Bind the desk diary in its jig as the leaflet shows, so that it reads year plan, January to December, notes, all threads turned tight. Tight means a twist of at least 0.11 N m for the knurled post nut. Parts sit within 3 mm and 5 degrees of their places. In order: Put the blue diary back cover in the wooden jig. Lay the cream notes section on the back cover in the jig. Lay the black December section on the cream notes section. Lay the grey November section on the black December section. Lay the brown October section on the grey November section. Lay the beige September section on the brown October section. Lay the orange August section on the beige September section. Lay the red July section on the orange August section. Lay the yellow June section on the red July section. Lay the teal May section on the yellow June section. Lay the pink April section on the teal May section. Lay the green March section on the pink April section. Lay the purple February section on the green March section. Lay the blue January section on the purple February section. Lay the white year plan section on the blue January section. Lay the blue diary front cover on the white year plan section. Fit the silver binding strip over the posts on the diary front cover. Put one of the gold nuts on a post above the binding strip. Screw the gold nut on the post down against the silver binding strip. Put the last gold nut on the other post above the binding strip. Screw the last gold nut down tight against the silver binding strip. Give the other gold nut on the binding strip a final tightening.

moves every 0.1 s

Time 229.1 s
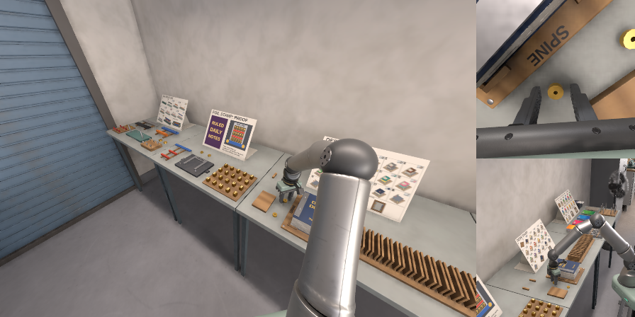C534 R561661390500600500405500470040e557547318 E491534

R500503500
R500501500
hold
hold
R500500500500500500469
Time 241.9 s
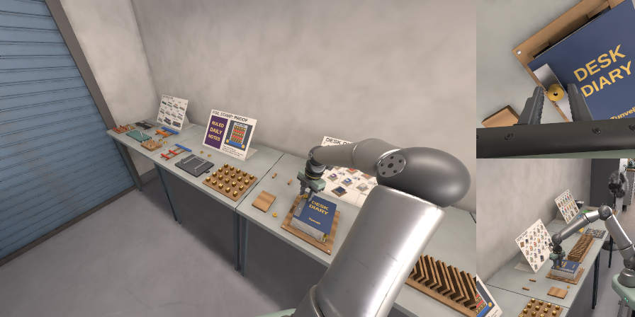C534 R579641379500600500545500411033e572541299 E491534

R500500500500537500500
R500500500500548500500
R500500500500553500500
R500500500500555500500e488497503
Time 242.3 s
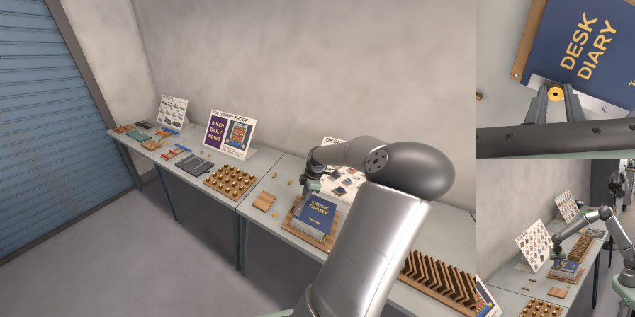C534 R579641379500600500477500403022e567539300 E491534

R500500500500556500500
R500500500500556500500
R499500500500556500500
R500500499499556500500
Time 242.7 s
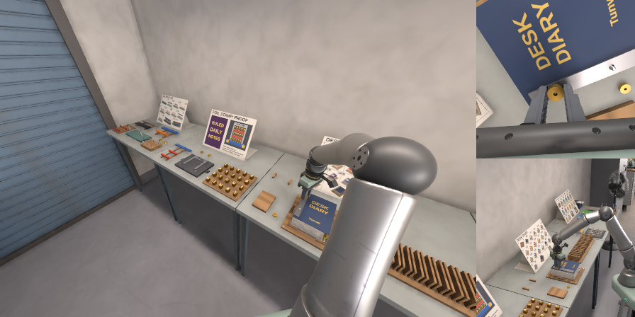C534 R579641379500600500412500453022e561538302 E491534

R500500499499555500500
R499500500500555500500
R500500501500556500500
R500500500500556500500
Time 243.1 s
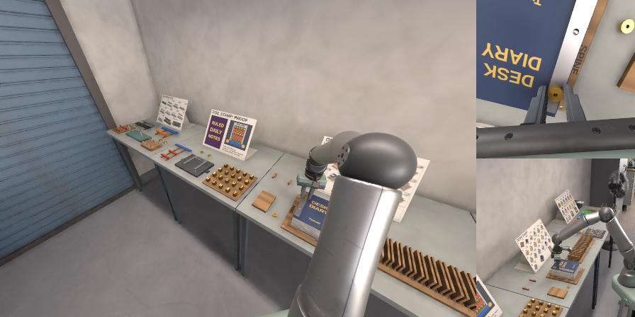C534 R579641379500600500406500534022e556537304 E491534

R500500500500556500500e491499503
R500500500500555500500
R500500500500555500500
R500500500500556500500
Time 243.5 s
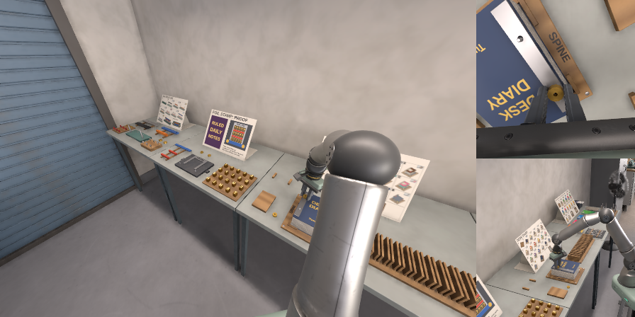C534 R579641379500600500454500589022e551537306 E491534

R500500500500556500500
R500500500500555500500
R500500500500556500500
R500500500500556500500
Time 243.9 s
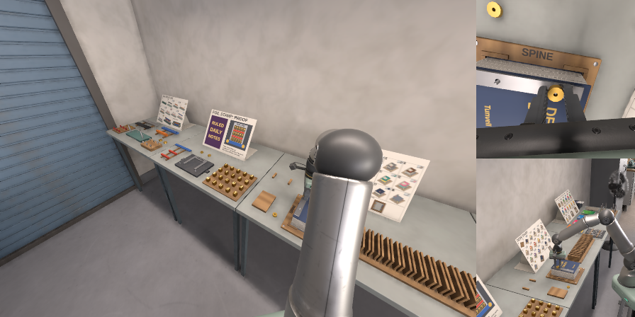C534 R579641379500600500545500589021e546537308 E491534

R500500500500556500500e491501504
R500500500500556500500
R500500499500551500500
R500500500500541500500
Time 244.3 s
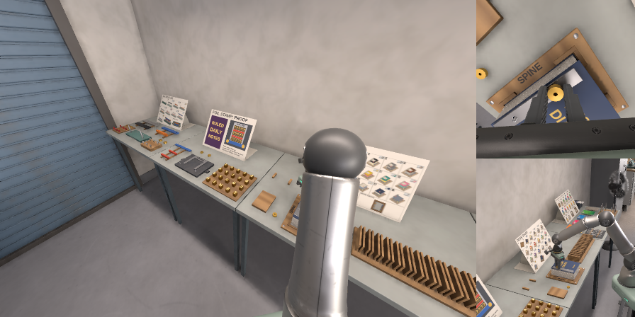C534 R579641379500600500593500536022e541538310 E491534

R500500500500529500500
R500500500500516500500
R500500500500507500500
hold
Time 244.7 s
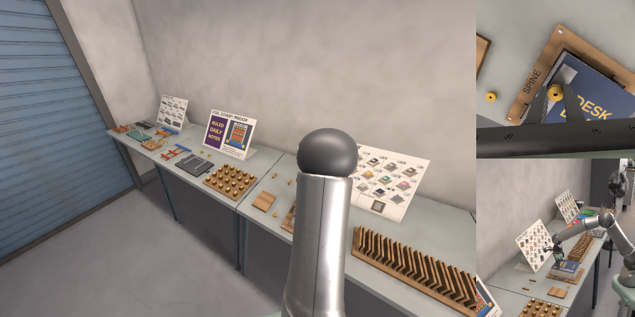C534 R579641379500600500600500501021e539538310 E491534

hold
R500500500500485500513
R500500500500467500500
R500500500500455500500
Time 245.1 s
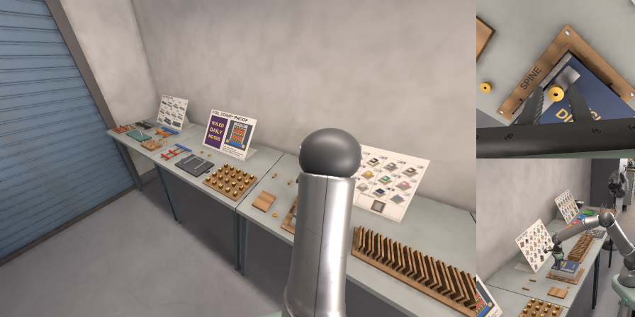C534 R579641379500600500597500524034e541538310 E491534

R500500500500447500500
R500500500500443500500
R500500500500442500500e515498494
R500500500500442500500
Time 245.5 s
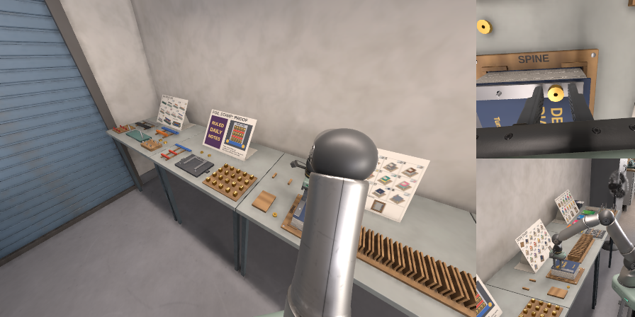C534 R579641379500600500546500589034e546537308 E491534

R500500500500442500500
R499500500500442500500
R500500500500442500500
R500500500500442500500
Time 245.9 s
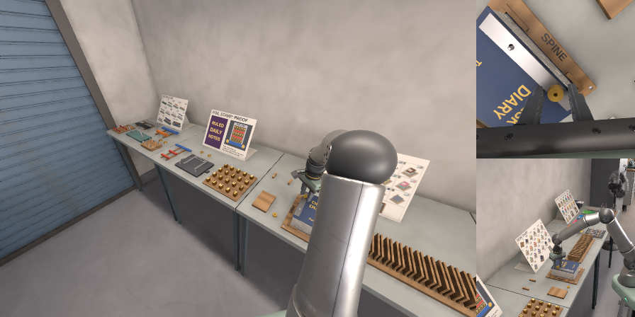C534 R579641379500600500460500592034e551537305 E491534

R500500500500442500500
R500500499499443500500
R500500500499443500500
R500500500500442500500e515502495
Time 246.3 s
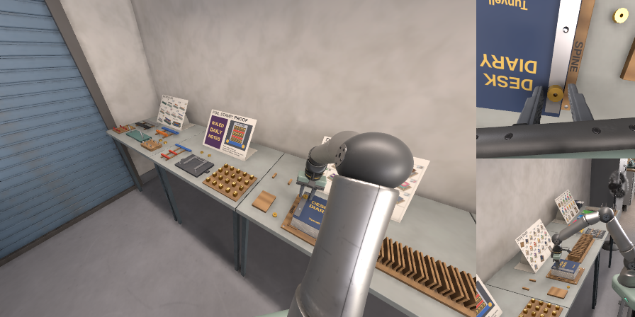C534 R579641379500600500404500528034e556537304 E491534

R501501500500442500500
R501500500500442500500
R499500501500442500500
R500500500500442500500
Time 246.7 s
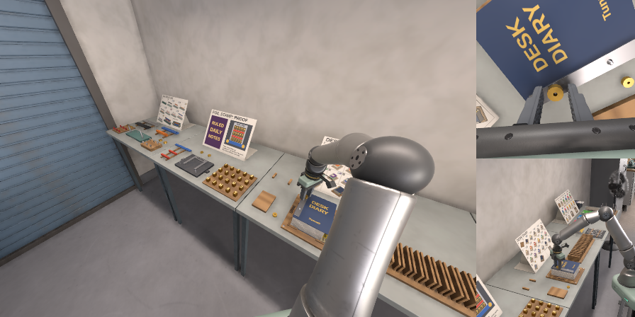C534 R579641379500600500418500443034e562538302 E491534

R500500500500442500500
R500500500500443500500
R500500499500442500500
R500500500500442500500e519506494
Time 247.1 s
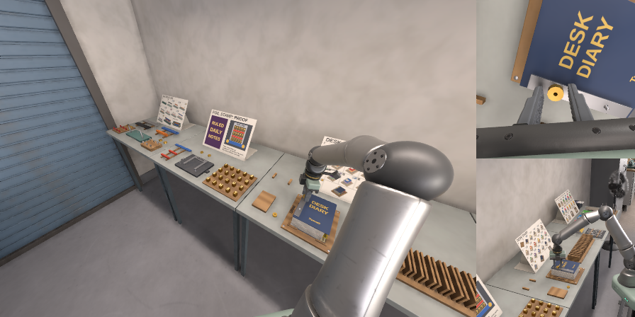C534 R579641379500600500492500400034e568539300 E491534

R500500500500444500500
R500501500500452500500
R499500500500463500500
R500500500500480501500
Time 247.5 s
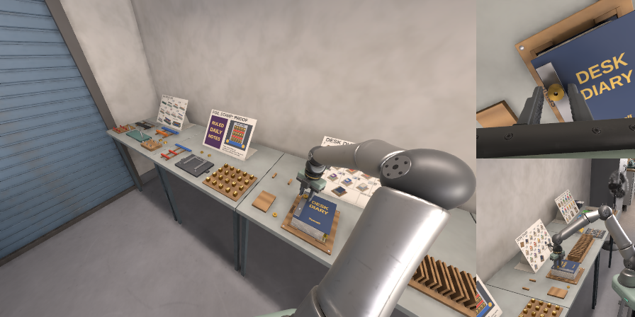C534 R579641379500600500560500420034e575542298 E491534

R501500500500494500500
hold
hold
hold
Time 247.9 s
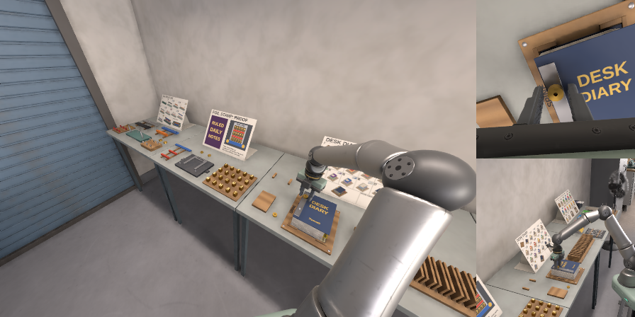C534 R579641379500600500565500424034e575542298 E491534

R500500500500516500478
R500500500500533500500
R499500500500545500500
R500500500500554500500
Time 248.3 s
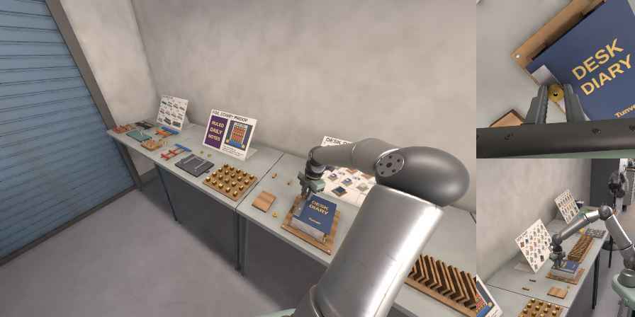C534 R579641379500600500527500404021e571540299 E491534

R500500500500557500500
R500500500500558500500
R500500500500558500500
R500500499500558500500
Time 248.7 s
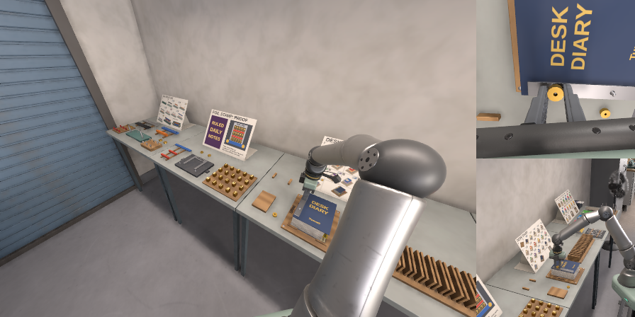C534 R579641379500600500443500418020e564538301 E491534

R500500499500557500500
R500500499500557500500e490498504
R499500500500558500500
R500500500500558501500
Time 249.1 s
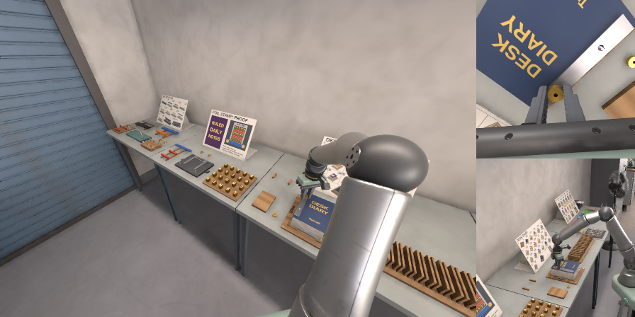C534 R579642379500600500400500491021e559537303 E491534

R500500500500558500500
R500500500500559500500
R500500500500558500500
R500500500500557500500
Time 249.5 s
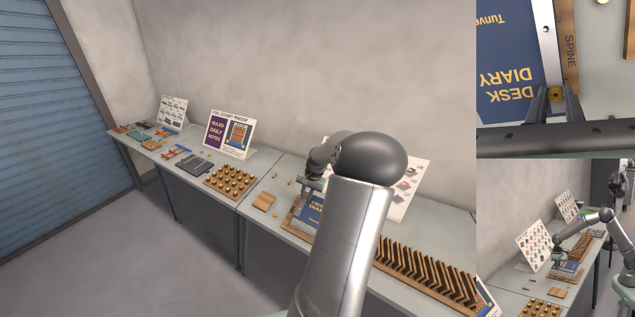C534 R579642379500600500422500563021e553537305 E491534

R500500500500558500500
R500500500500559500500
R500500500500558500500e492500503
R500500500500557500500
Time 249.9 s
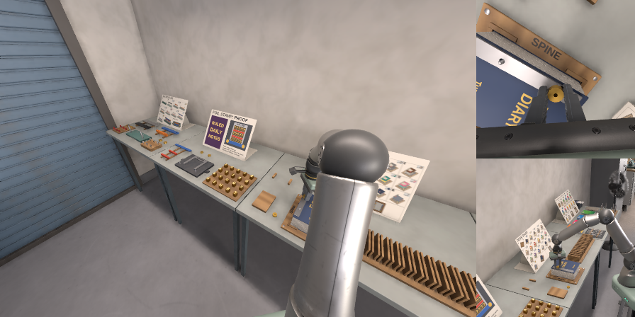C534 R579641379500600500509500600022e548537307 E491534

R500500500500558500500
R499500500500558500500
R500500500500558500500
R500500499500557500500
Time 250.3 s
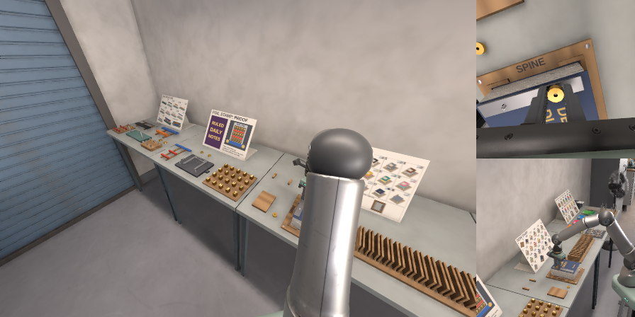C534 R579642379500600500582500557022e543538309 E491534

R500500499500549500500
R500500500500537500500
R500500500500522500500
R500500500500510500500
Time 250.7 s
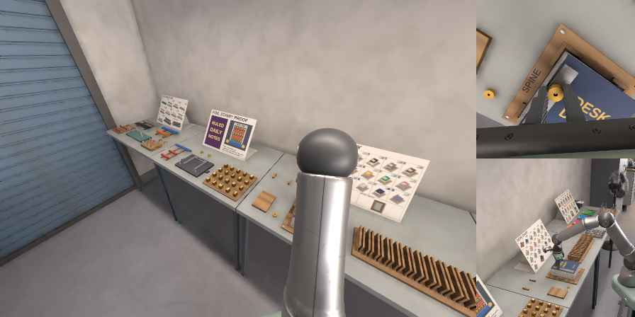C534 R579641379500600500600500506021e540538311 E491534

R500500500500504500500
hold
hold
hold
hold
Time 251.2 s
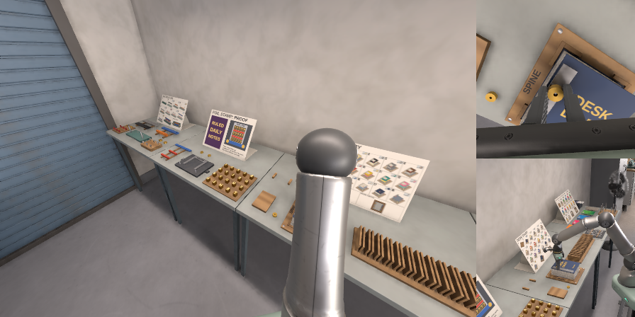C534 R579641379500600500600500500021e539538311 E491534

R500500500500496500500
R500500500500486500500
R500500500500473500500
R500500500500460500500
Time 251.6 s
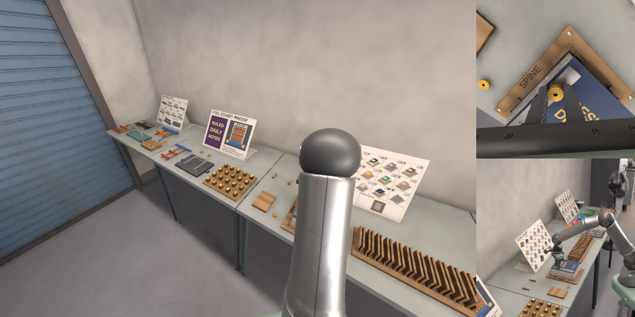C534 R579642379500600500598500521021e541538310 E491534

R500500500500450500500
R499500500500446500500
R499500500500444500500e514499493
R500500500500444500500
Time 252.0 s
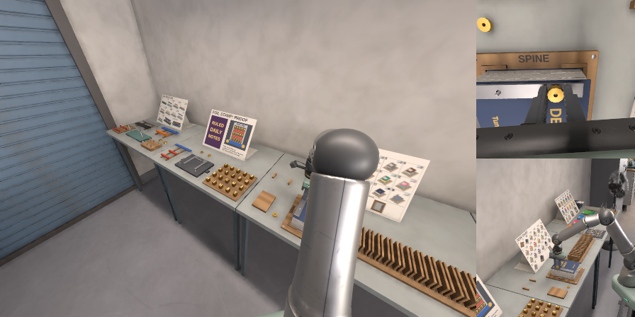C534 R579641379500600500544500590021e546537308 E491534

R500500499500444500500
R500500500500443500500
R500500500499443500500
R500500500499444500500
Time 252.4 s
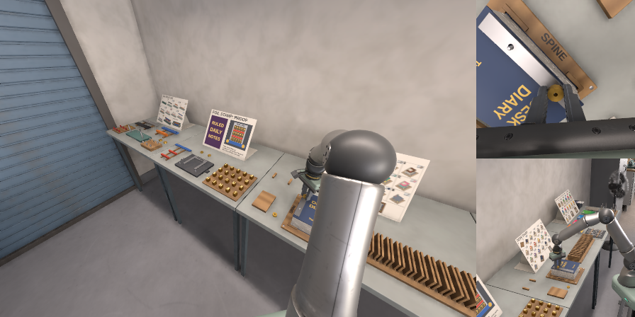C534 R579641379500600500461500592022e550537306 E491534

R500500500500448500500
R500500500500457500500
R500500500500471500500
hold
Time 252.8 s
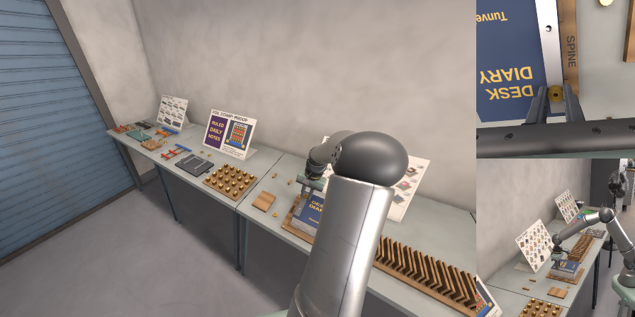C534 R579641379500600500419500559020e554537304 E491534

R500500500500497500500
hold
hold
R500500500500500500514
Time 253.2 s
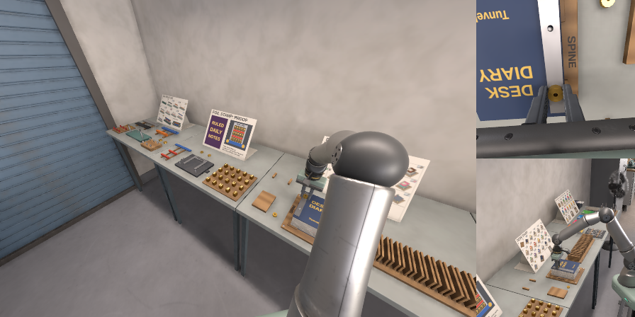C534 R579641379500600500418500558020e554537304 E491534

hold
hold
hold
R498500497
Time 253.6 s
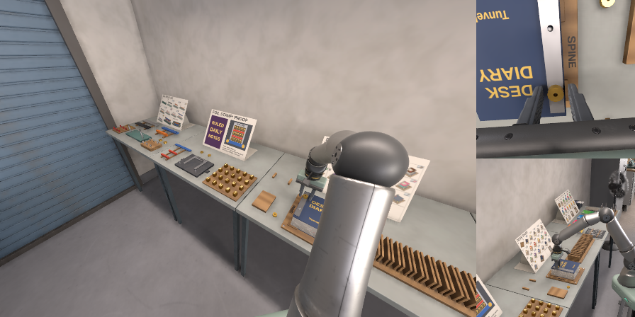C534 R579641379500600500418500558034e554537304 E491534

R495501493
R493501490
R492502489
R493502491
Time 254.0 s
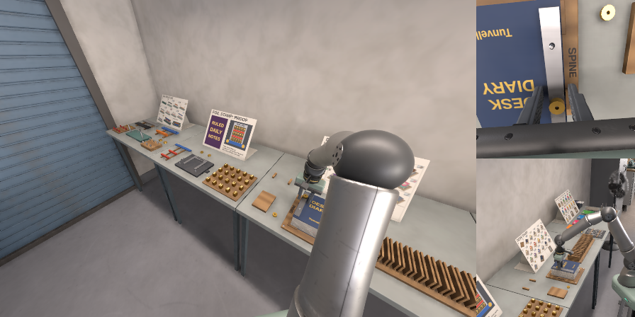C534 R576642374500600500418500558034e552535302 E491534

R496501495
R499501498
hold
R500500500
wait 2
R500500500500501500482
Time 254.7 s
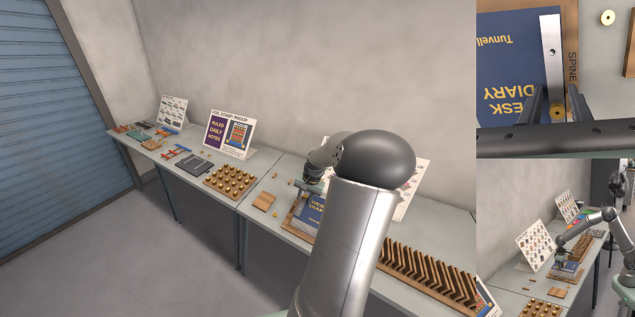C534 R575642373500600500418500558034e552535301 E491534

hold
hold
hold
hold
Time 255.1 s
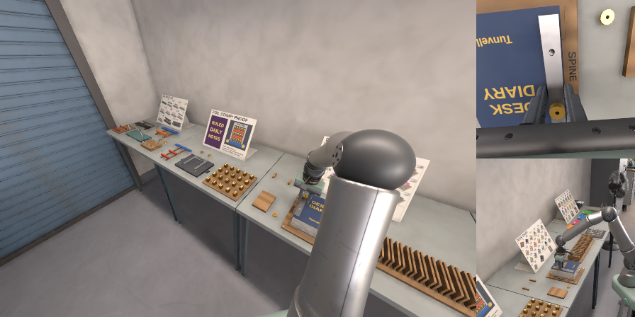C534 R575642373500600500419500559022e552535301 E491534

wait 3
R500501501
hold
R500501500
hold
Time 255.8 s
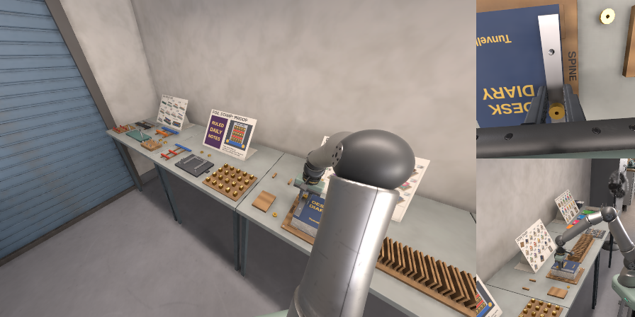C534 R575643374500600500419500559021e552535301 E491534

hold
hold
hold
R501500500500500500512
hold
